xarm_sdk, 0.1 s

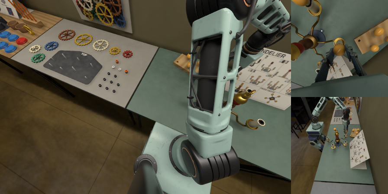R 504 -84 183, 0 0 -100, 59 81 0, 42. Base. Camera -23 161 683, 40 18 -90, 42 -91 0
arm.set_servo_cartesian([503.9, -83.7, 183.0, 179.9, 0.1, 143.8])
arm.set_gripper_position(261)
base.move(0.0, 0.0, 0.0)

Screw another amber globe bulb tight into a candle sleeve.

arm.set_servo_cartesian([502.6, -83.2, 183.0, 179.6, -0.3, 143.8])
arm.set_gripper_position(342)
base.move(-0.1, -0.1, 0.0)
